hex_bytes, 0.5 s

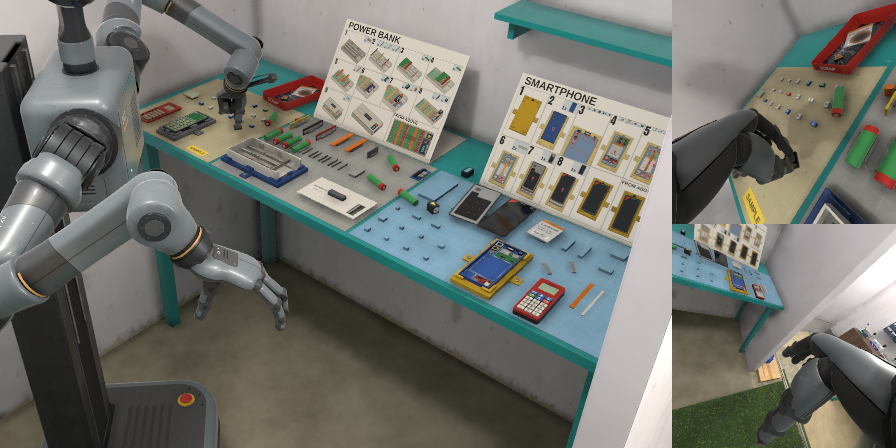R -133 772 879, 0 100 0, 100 0 9, 96, tips 17 -13 122, 29 106 123, 6 107 125, -18 107 121. L -259 969 1894, 1 100 -4, 46 -4 -89, 0, tips 16 -39 123, 25 -59 125, 6 -45 63, -14 -42 57. Base. Camera 1026, 1 57 82, 100 -2 0

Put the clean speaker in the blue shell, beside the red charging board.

8008008008008008000008008008008008008008008008008008008007FF81072A80080180FFFF800800800800800800800800800800800800800800800
